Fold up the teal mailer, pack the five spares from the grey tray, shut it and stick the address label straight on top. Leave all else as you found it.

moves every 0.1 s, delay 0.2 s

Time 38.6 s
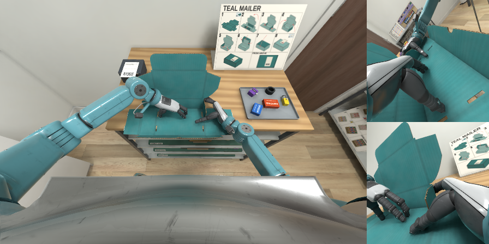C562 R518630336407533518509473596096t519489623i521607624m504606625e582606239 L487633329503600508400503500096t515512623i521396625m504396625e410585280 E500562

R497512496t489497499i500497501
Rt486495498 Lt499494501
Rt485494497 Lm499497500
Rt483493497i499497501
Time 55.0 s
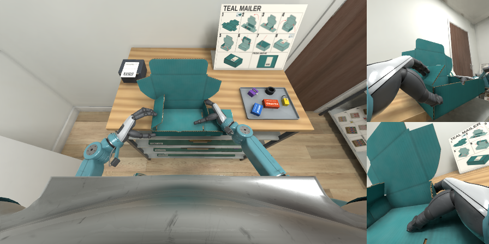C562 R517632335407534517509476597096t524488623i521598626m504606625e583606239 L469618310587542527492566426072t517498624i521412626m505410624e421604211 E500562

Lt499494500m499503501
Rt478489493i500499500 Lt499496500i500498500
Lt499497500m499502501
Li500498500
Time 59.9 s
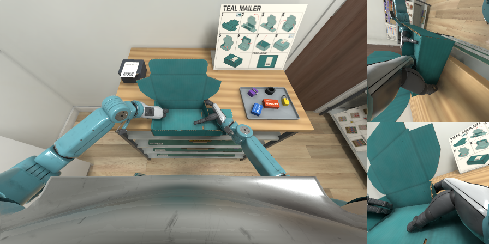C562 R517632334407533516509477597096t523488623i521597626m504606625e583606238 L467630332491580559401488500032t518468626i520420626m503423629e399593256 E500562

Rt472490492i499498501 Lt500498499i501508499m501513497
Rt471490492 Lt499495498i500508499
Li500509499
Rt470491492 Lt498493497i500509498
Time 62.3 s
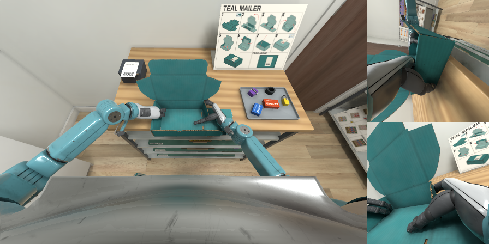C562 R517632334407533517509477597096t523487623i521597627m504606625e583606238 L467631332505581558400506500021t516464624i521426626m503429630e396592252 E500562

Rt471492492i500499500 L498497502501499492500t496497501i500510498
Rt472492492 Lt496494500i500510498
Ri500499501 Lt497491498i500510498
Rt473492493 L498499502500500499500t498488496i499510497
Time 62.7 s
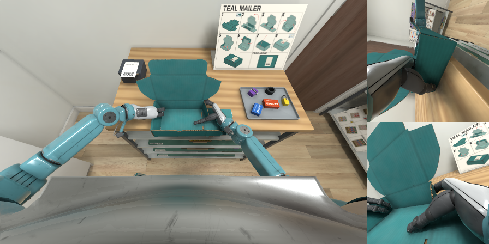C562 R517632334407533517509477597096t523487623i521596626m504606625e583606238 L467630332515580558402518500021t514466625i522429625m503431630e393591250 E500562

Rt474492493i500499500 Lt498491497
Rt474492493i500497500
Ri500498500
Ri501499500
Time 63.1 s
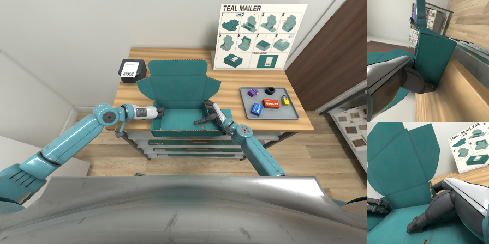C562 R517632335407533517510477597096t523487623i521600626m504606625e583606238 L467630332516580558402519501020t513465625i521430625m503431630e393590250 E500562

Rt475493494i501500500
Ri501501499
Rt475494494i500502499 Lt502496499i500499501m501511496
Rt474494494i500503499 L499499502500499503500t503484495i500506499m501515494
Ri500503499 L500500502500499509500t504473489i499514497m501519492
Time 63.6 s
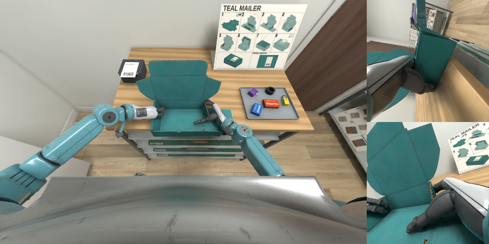C562 R517632335407533518510476597096t523486623i521601626m504606625e583606238 L467630332515580558402519501019t513465625i521430625m503431629e393590250 E500562

Ri501503499 L501501501500500513500t504466484i499520494m501521491
Ri501503499 L501501501500500514500
Rt474492493i501503499 L501502501500500514500
Ri501503499 L502502500500500514500t503469484i500513496m501515494
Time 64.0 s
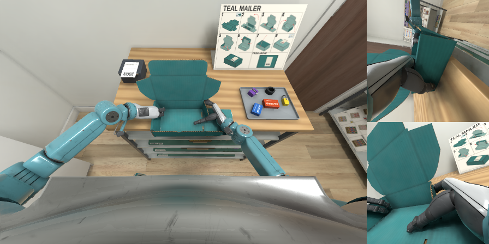C562 R517632334407533517509476597096t523487623i521603625m504606625e583606238 L467630332506581558400507500015t515463625i521432625m503434628e395591252 E500562

Ri500503499 L503500500500500506500t503471485
L502500500500499496500
Rt474490492 L501499500500500491500
L501499500500500489500
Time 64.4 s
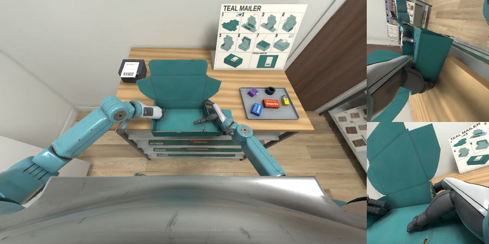C562 R517632334407533517509476597096t523488623i521606624m504606625e583606238 L466631332492581559401490500003t516458624i521440623m503441626e398592256 E500562

L501498500500500488500
Ri500499500 L501498500500500488500
Rt475490493 L502497500500500488500
L502496500500500489500t502472485e496499494
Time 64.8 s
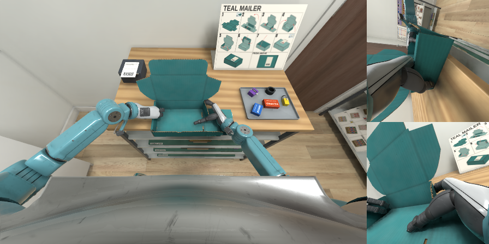C562 R517632334407533517509476597096t523488623i521607624m504606625e583606238 L466631332503581559400504500004t515458623i521439623m503440626e395591253 E500562

L502496501500500491500
Rt473491492
Rt471491492
hold
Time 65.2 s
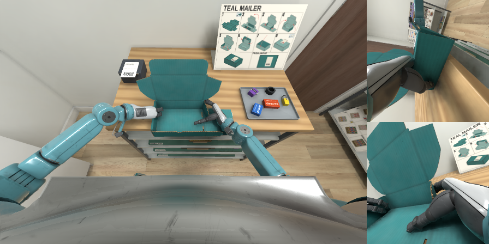C562 R517632334407533517509476597096t524488623i521606624m504606625e584606238 L466631332514580558401517500004t514458623i521440623m503439627e393590250 E500562

Rt472490492
Lt503473486
L504498501504499502500t502477489i499506497m501512495
L504500501510499506500t501481492i499504499m501511496
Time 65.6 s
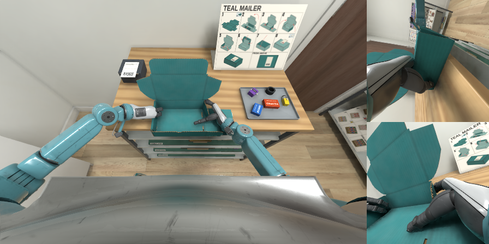C562 R517632334407533516509477597096t524488623i521606624m504606625e584606238 L466631332515580558402518500004t514458623i521439623m503439627e393590250 E500562

L504500501513499508500t501483493i500503499m501510496
L504501501514499509500t500484493i500502499m501509496
Rt472490492 L503505501513499508500t499485494i500502499m501509496
L502508501511499506500t498485494m501507497
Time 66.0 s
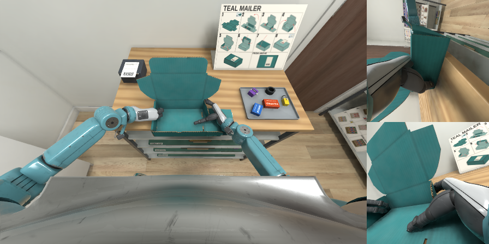C562 R517632334407533517509476597096t524488623i521606624m504606625e584606238 L466630333507573568400508501005t515458623i521439623m504439627e394592248 E500562

Rt471491492 L502513501508500504500t497486494i500501500
L501517501506500502500t501486494m500509496
L501517501
L500517501
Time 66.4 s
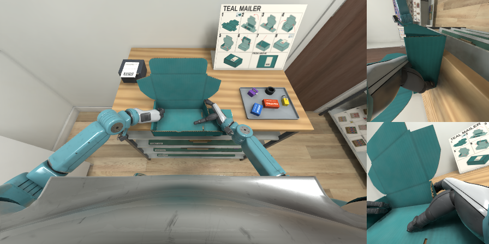C562 R517632334407533517509476597096t523488623i521606624m504606625e583606239 L467631333500568573400501500005t517459624i521439623m504440627e397594246 E500562

hold
hold
R500499498 L500512500t500490497m500505498
R503489498t470490492 L500507500t500498499m500501499
R519485499t472491491 L500503499t500501500i500499500m500499500
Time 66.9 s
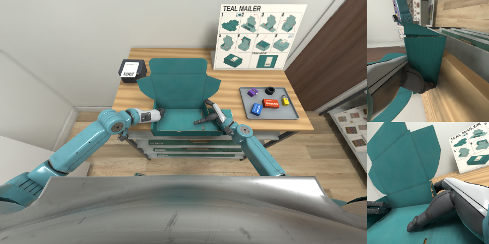C562 R517632335407533516509476597096t523489623i521606624m504606625e583606239 L467631333500569573400501499005t516460624i521439623m504440626e397595246 E500562

R537487498 L499496498t500502500i500498500m500499500
R550491496t487498495 L499482495t500502500i500497500m500498500
R555494493t493501498e520490487 L500468491t500502500i500497500m500498500
R556496490t503503502e520489486 L501461488t500510500i500492501m500492499
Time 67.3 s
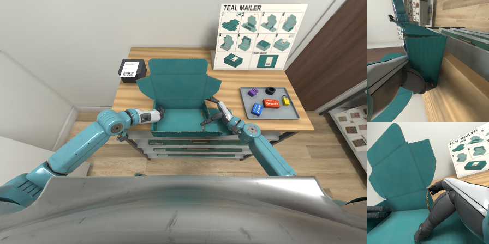C562 R524626333407534517508475596096t501480618i521606624m504606625e590603236 L466629332500568573400500500008t517462624i521438623m504439627e396594244 E500562

R552497489t508504504 L500463489t499516500i500485502m500488499
R532498493t515505506 L500477494t499520500i500480502m501486499e499499498
Rt514505505 Lt499521500i500478501m501484499e502502498
R501500500t512504504 Lt499520500i500479500m500483499
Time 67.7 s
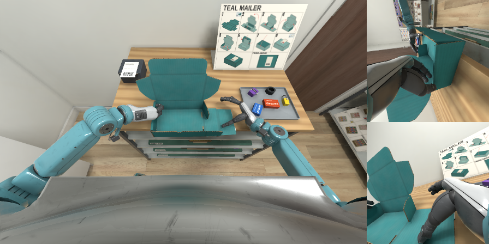C562 R547624329407534517508473596096t499483618i521606624m504606625e599599230 L466614328500565576400500500024t516470624i521430624m504432626e393592243 E500562

Rt507502502 Lt500519500i500483500m500483500
hold
R500501500 Lt500507500i500498500
L500500500i500502500
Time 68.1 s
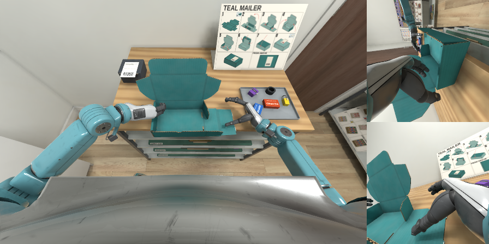C562 R550623329407533517508473596096t514488623i521606624m504606625e600599229 L466612327500565576400500500072t515494624i521403626m504411625e394593242 E500562

Li500504500
Li500504500
Li500504500
hold
hold
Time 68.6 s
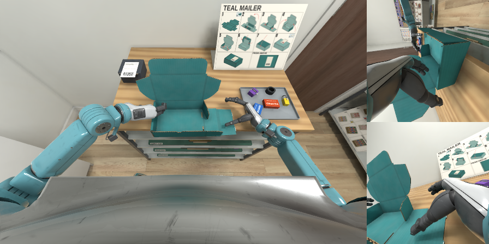C562 R550624329407533517508473596096t515487623i521606624m504606625e600599229 L466612327500565576400500500081t515501624i521405626m504406625e394593242 E500562

R499501479503492498500t500507502i500489502m500495500 L508500500492500500500
R497501458506485496500t500512502i500483502m500489500 L516499500484500500500
R496502451507483496500t500513501i500484501m500488500 L519499501481500500500
R491502455506483496500t500511500i500488500m500488500e508491483 L518500502480500500500
R477501471504489498500t500509499i500496500m500488500e502497491 L517499502480500500500
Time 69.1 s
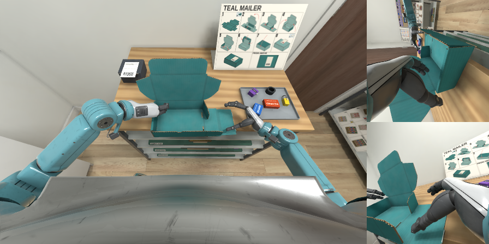C562 R550624320407536508497469595091t515493624i521597625m504601625e601597225 L470612327500573569400500500080t515501624i521406626m504406625e397594248 E500562

R466502488t500510500i500495500m500489500 L518499502480500501500
R474502497500499500500t500504500i500496500m500499500 L518500503480500500500
R490500500t501514499i500487499m500497499 L518500503481500500500
Rt500502500i500498500m500498500 L517501502481500500500
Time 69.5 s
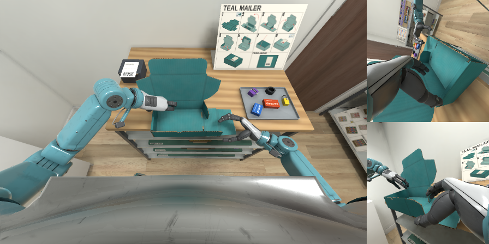C562 R541625306408539496481464591065t515506624i521586625m504586625e601597220 L477613327500590544400500500080t515501624i521406626m504406625e406594263 E500562

Rt501509500i500495500m500494500 L516505502481500500500
Rt500496500i500505500m500498500 L514515502485500500500
L512526502489500500500
Ri500504500m500501500 L507536500494500500500
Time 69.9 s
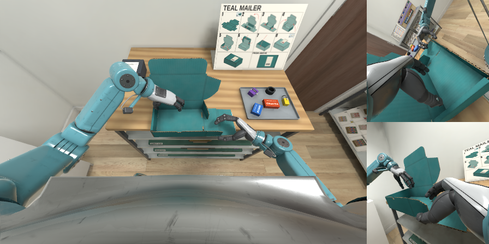C562 R538625306408539496481464591052t515514624i521579625m504583625e600597220 L485614327500599517400500500080t515501624i521406626m504406625e415592274 E500562

L502540500
L499536500
L500526499
L500514500
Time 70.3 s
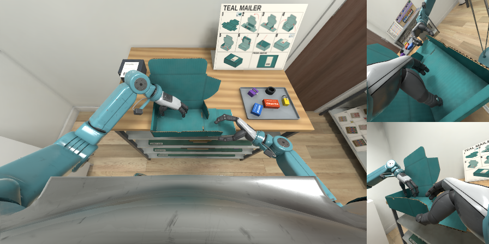C562 R538625306408539496481464591057t515511624i521583625m504583625e600597220 L488628327500600506400500500080t515501624i521406626m504406625e420594274 E500562

hold
hold
Lt500498501
R499500504 Li499498500
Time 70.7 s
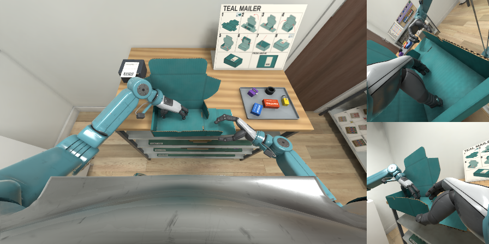C562 R538625307408539496481464591057t515511624i521583625m504583625e600597221 L489632328501600507400501500081t515502624i521407626m504406625e420595273 E500562

R493501516496499498500
R485501530491498495500 Lt500497500i499497499
R481501537487499493500 Li500501500m500501500
R479501536485502492500 Lt501493501i500504500m500503500
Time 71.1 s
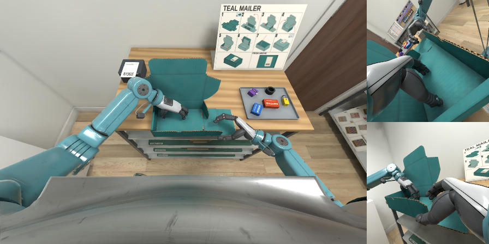C562 R537625309408540495480466592057t515511624i521583625m504583625e601597224 L489632328501600507400501500081t515502625i521407626m504406625e420595273 E500562

R473502527484505492500 Lt501488501i500506501m500504500
R466503516484506493500 Lt500491501i500504501m500502500
R463505499486506495500t500503500 Lt500493501i500502501
R469505487487507498500t501503501 Lt500495500i500502500m500499500
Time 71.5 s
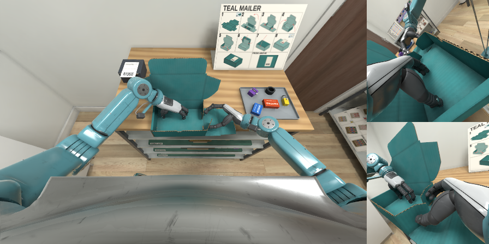C562 R527626322413548486478488597059t515509624i521582625m504583625e605594243 L489632327501600507400501500080t515503624i521408625m504407625e420595273 E500562

R501502492488511500500t501502501i500501500 Lt500496500i500501500
R535498504490514501500 Lt500497500
R549495512491515500500 Lm500499500
R547492513491515498500t500499500 Li500500501
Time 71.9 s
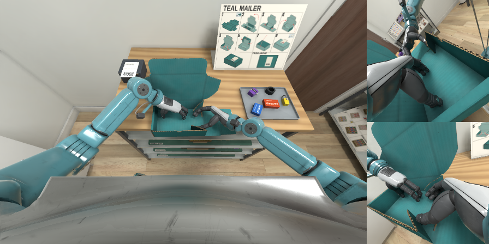C562 R518627320414549487489508599055t515512625i521582625m504583625e607593246 L489632327501600507400501500080t515502624i521407625m504408625e421595273 E500562

R539489514491515496500
R531486517491515495500 Lm500499500
R522491525490516495500 Lt500497501m500499500
R512498531490516497500
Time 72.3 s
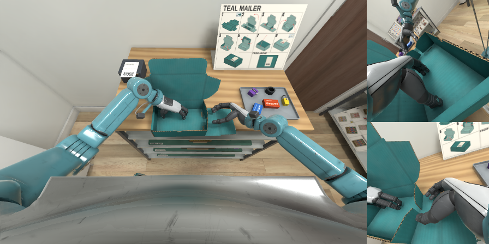C562 R537624326413550500512521597056t515512625i521583625m504583625e614587240 L489632328502600507400502500080t515502624i521407626m504407625e420595273 E500562

R495504532491515501500
R480508525492513505500
R473506503492511509500 Lt500495500i500501499m500501500
R474503481493509512500 Lt500493501i500502500
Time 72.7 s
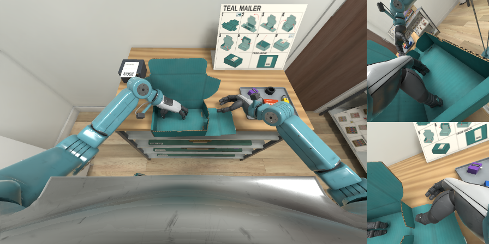C562 R542622337416554512534534588057t515511625i521583625m504583625e607593245 L489632328502600507400501500080t515502624i521407626m504406625e420595273 E500562

R478500466494508514500
R479499463495507514500 Lt500494501i500502501
R469500473496504510500e480510475 Lt500495500i500501500
R459500488498503505500e469514492 Lt500496500m500499500
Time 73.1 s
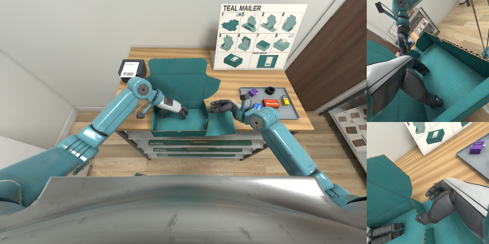C562 R531623332411541519539549578057t515511625i521583625m504583625e597600238 L489632328501600507400501500080t515502624i521407625m504407625e420595273 E500562

R456501508500503502500e459516508 Lt500497500
R464500520501503501500i500499500 Li500500501
R496496508499501500500
R529492487496499500500 Lt500497501
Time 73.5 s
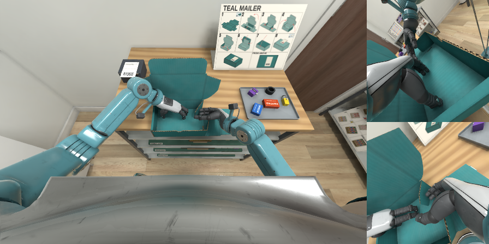C562 R516622326409533524539555574057t515511625i521584625m504583625e584606233 L488632328501600507400501500080t515502624i521407625m504407625e420595273 E500562

R547492478496499500500
R549494478497499498500
R545498475498500497500 Li500499499
R541502470499500496500 Lt500496500i500500499
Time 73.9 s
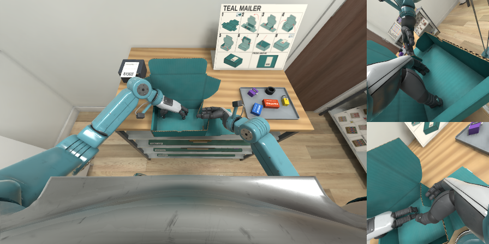C562 R523619324409533523539557572056t515511625i521582625m504583625e590604231 L488632328502600507400502500081t515502624i521407626m504406625e420595273 E500562

R536505464500500496500 Lt500495501i500501500m500501500
R533506460500500496500
R531507458500500496500 Lt500496501i500500501
R529507461500499496500e522457464 Lm500499500
